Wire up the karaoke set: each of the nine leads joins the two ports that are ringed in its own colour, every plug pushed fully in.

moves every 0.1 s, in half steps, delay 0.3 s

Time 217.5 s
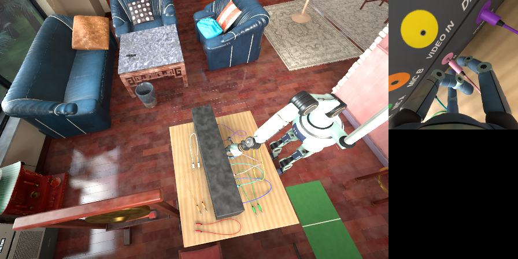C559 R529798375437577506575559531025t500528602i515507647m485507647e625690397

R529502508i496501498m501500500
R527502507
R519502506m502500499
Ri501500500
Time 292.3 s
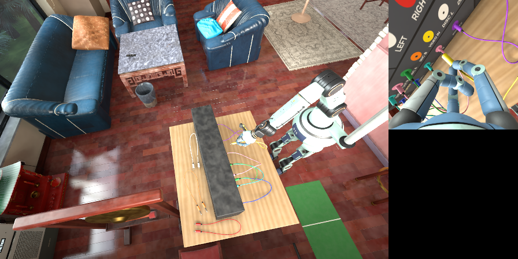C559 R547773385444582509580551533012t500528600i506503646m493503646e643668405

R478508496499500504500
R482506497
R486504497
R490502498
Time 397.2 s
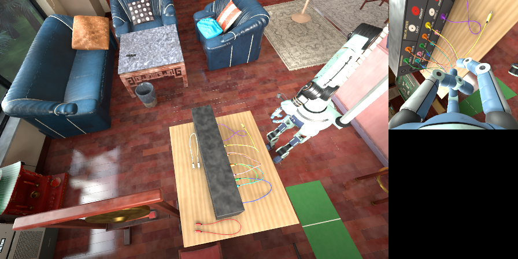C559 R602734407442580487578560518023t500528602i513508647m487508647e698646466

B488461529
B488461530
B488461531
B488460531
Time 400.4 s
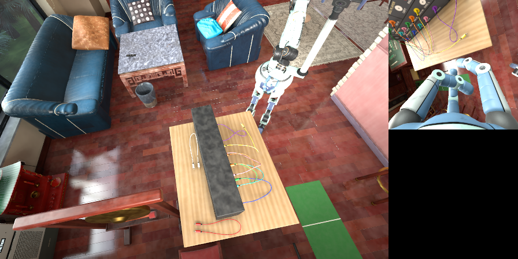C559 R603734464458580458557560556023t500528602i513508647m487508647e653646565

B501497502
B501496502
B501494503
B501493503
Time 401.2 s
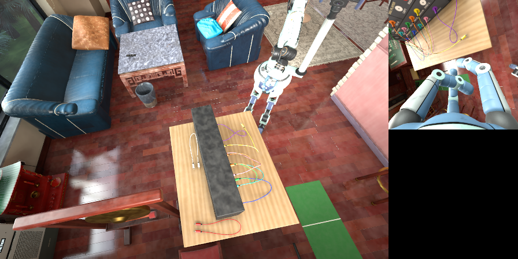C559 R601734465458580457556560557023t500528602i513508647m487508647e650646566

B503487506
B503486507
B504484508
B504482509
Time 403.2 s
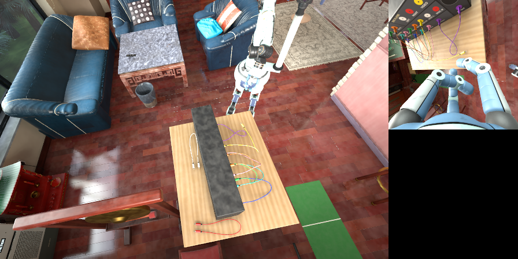C559 R571734470465580451546560565023t500528602i513508647m487508647e603646577

B508466517
B508465517
B508464517
B508464518
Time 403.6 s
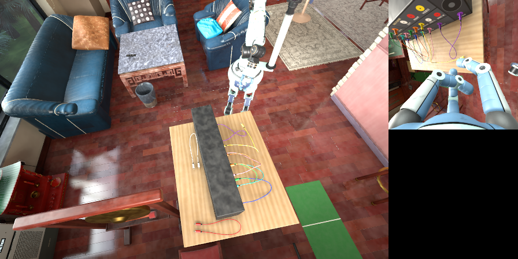C559 R562734470468580449543560568023t500528602i513508647m487508647e587646579

B509464518
B509463518
B509462519
B509462519
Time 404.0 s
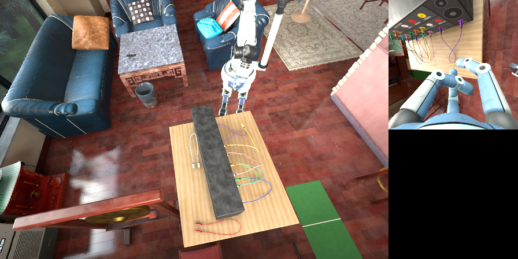C559 R551734471471580448539560570023t500528602i513508647m487508647e571646581

B509461519
B509461519
B509461519
B509460520
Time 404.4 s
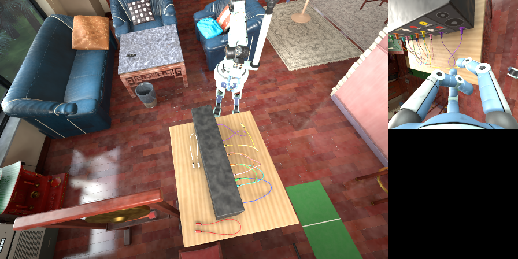C559 R540734470474580446535560572023t500528602i513508647m487508647e553646581

B509460520
B509460520
B510459520
B510460520
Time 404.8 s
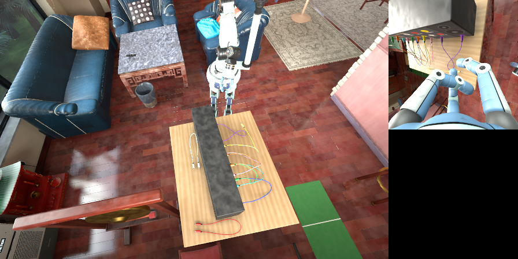C559 R529734469477580445531560574023t500528602i513508647m487508647e535646581

B510459520
B509459520
B509459520
B509460520
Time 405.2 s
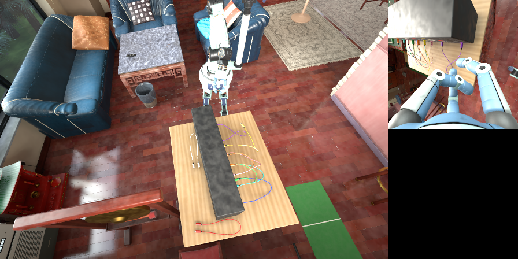C559 R517734467481580443526560576023t500528602i513508647m487508647e517646579

B510460520
B510460520
B509459520
B509459520
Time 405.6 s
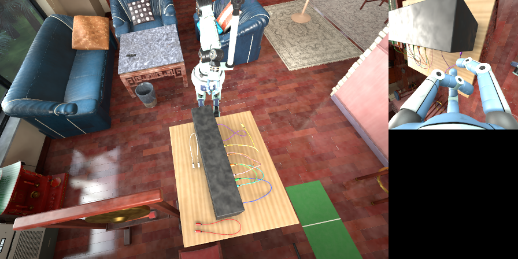C559 R506734464484580442521560577023t500528602i513508647m487508647e499646576

B509460520
B509461519
B509461519
B509462519
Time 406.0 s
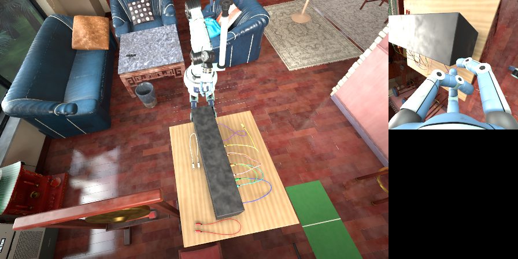C559 R494734461488580441516560578023t500528602i513508647m487508647e480646572

B509462519
B509462519
B509462519
B509463518
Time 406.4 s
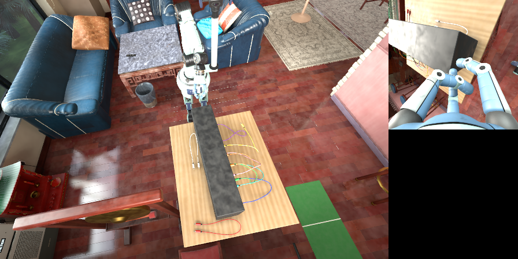C559 R484734457491580441512560579023t500528602i513508647m487508647e463646567

B508464517
B508465517
B508465518
B508466517
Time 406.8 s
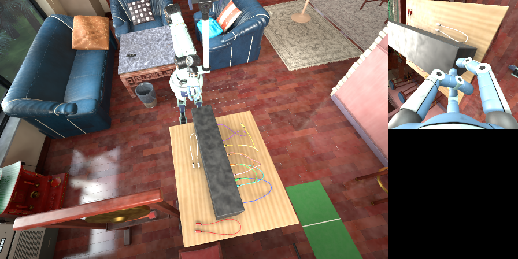C559 R474734453495580440507560580023t500528602i513508647m487508647e447646562

B508466517
B508467516
B507468516
B507468515
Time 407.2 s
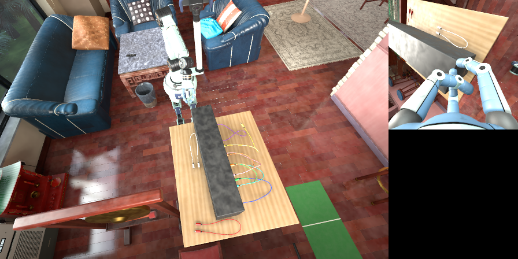C559 R465734448498580440503560580023t500528602i513508647m487508647e433646556

B507470515
B507470515
B506472514
B506473513
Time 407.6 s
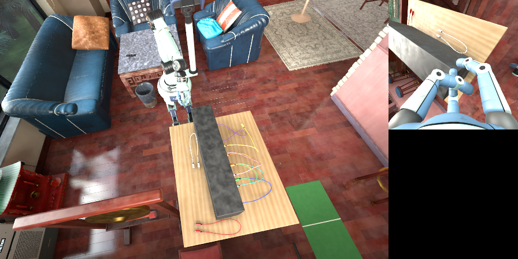C559 R457734444501580440499560580023t500528602i513508647m487508647e420646549

B506474513
B506474513
B506475512
B505477511
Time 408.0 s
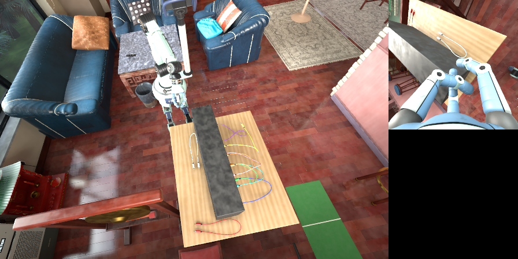C559 R451734440503580440496560580023t500528602i513508647m487508647e409646544

B505478511
B505479511
B505480510
B504481509
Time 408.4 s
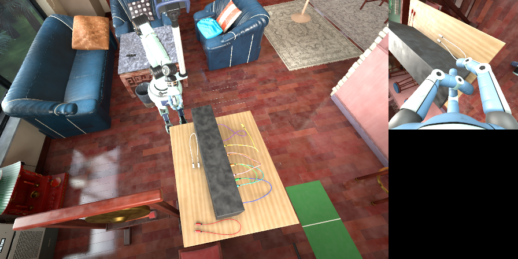C559 R445734436505580440493560580023t500528602i513508647m487508647e399646538

B504482508
B503484508
B503485508
B503486507
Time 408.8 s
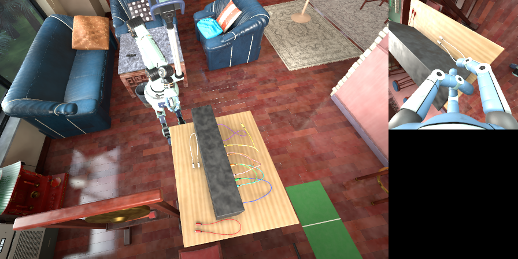C559 R440734432507580441491560580023t500528602i513508647m487508647e392646533

B503487506
B503489505
B502490505
B502491505
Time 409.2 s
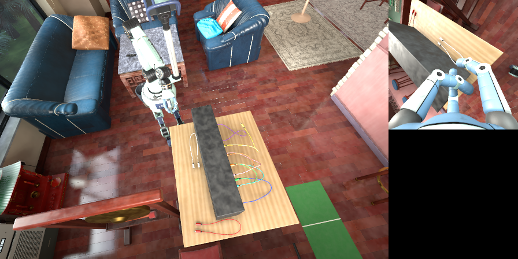C559 R437734430508580441489560579023t500528602i513508647m487508647e386646530

B502493504
B501494503
B501495502
B501496501
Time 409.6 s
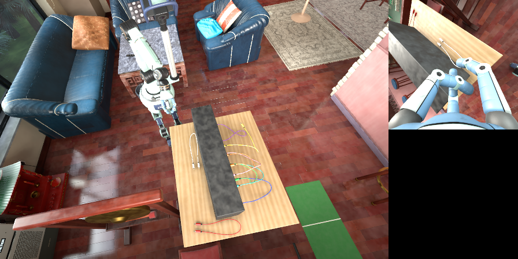C559 R435734428509580441488560579023t500528602i513508647m487508647e383646528

hold
hold
hold
hold
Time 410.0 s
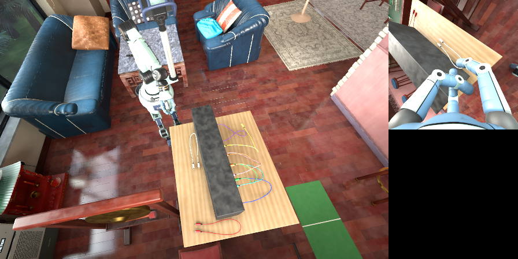C559 R434734427509580441488560579023t500528602i513508647m487508647e382646527

hold
hold
hold
hold
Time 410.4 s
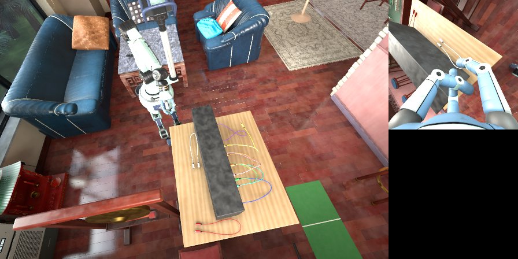C559 R434734428509580441488560579023t500528602i513508647m487508647e382646527

R505506478500502500500
R510514453501504503500
R520528429501506503500
R526536410497506501500
R528542404496506501500
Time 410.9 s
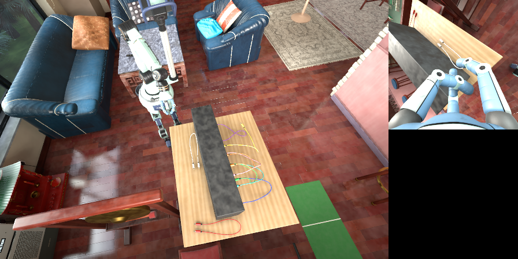C559 R435735425509580441488560579023t500528602i513508647m487508647e385647522

R527548406
R530552409496502501500
R532558410496502501500
R535564415496502499500
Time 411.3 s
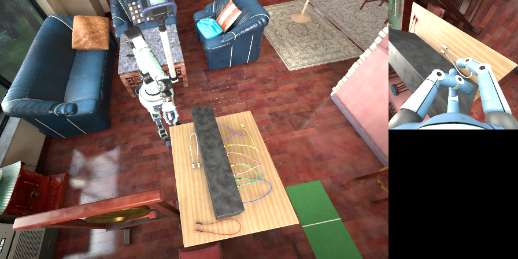C559 R440743405505580440491560580023t500528602i513508647m487508647e398651503

R535570421496500499500
R537574428
R540580433497498497500
R541586442497496497500
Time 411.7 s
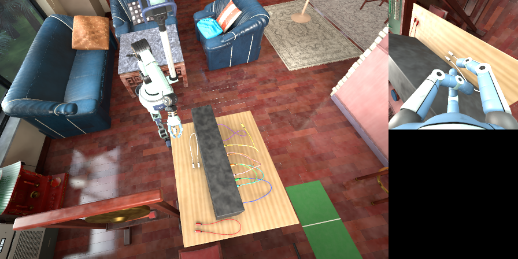C559 R448756386504579439492561579023t500528602i513508647m487508647e408662484

R541590450499494497500
R543596463501494498500
R542600473501494498500
R536586484501494498500
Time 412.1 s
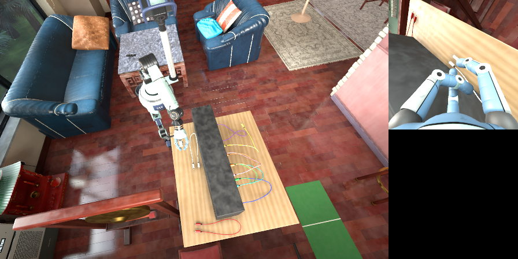C559 R456774372506579438491562578023t500528602i513508647m487508647e417677469

R530568492500494500500
R519548500500496500500
R512532502503498499500
R508518500
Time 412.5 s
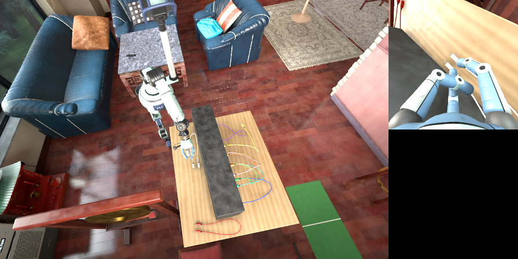C559 R465793366509579440488561578023t500528602i513508647m487508647e424691461

R504508499
hold
hold
hold
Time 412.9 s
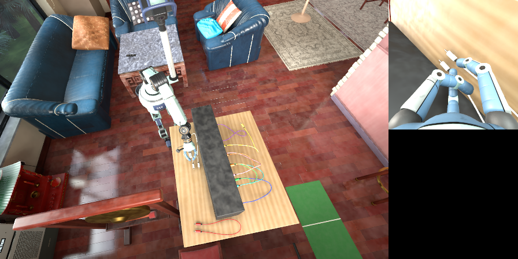C559 R467800366510580441487560579023t500528602i513508647m487508647e426694459

hold
R503506490499502502500
R508514481499504502500
R507522483500504500500
R503522490
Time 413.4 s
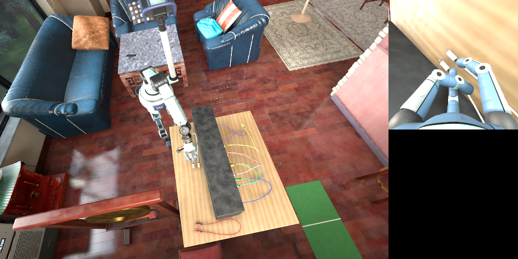C559 R467800366510580441487560579023t500528602i513508647m487508647e426695459

R499520496
R498518499
R500514500
R500508500
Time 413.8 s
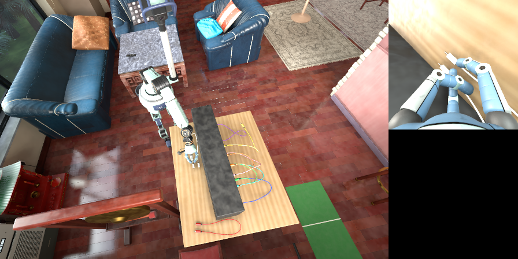C559 R468804363508580440489560579023t500528602i513508647m487508647e427700457

hold
hold
hold
Ri490494496m510494496
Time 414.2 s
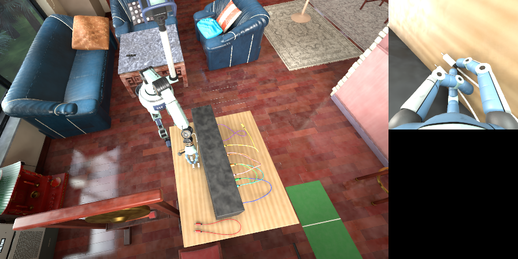C559 R468807363508580440489560579023t500528602i513508647m487508647e428702456

hold
Ri491494496m510495496
Ri494496497m507497497
Ri490495495m511496496
Ri489496495m512497495
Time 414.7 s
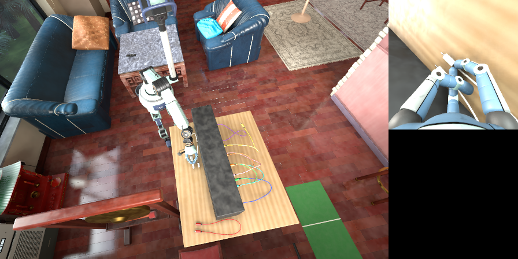C559 R468807363508580440489560579014t500528602i507504645m492503645e428702456

Ri487498494m514498494
Rt500499497i484500492m516499491
Ri482501491m517501491
Ri482502491m518502491
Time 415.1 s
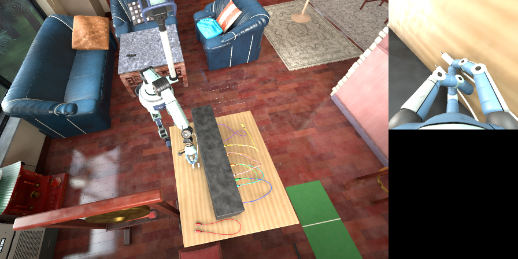C559 R468807363508580440489560579012t500528602i507501645m493501645e428702456

hold
hold
Rt500500501
Ri485499492m514499493
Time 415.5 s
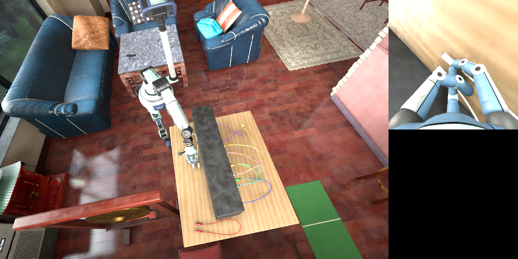C559 R468807363508580440489560579012t500527599i507504646m494504646e428702456

R500494500t500501502
R500484500t500501502
R500472500i486498492
R500464500t500500498
